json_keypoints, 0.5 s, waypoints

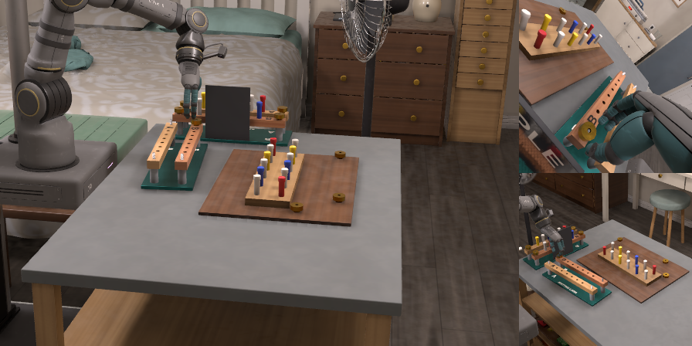R 399 72 96, 0 0 -100, 11 -99 0, 30, tips 13 18 105, 18 61 106, 3 61 105. Base. Camera 834 -1861 662, -13 93 -34, 99 15 2
{"arm": {"points": [399.0, 71.6, 215.8, 395.9, 97.0, 95.9, 401.5, 47.1, 95.7], "thumb": [12.6, 18.1, 104.7], "index": [17.6, 60.9, 105.7], "middle": [3.2, 60.9, 105.1]}, "base": [0.0, 0.0, 0.000]}

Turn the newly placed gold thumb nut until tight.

{"arm": {"points": [404.7, 70.5, 216.2, 387.7, 89.4, 96.3, 421.3, 51.9, 96.2], "thumb": [12.8, 17.9, 104.7], "middle": [3.2, 61.0, 105.1]}, "base": [0.0, -0.1, 0.000]}
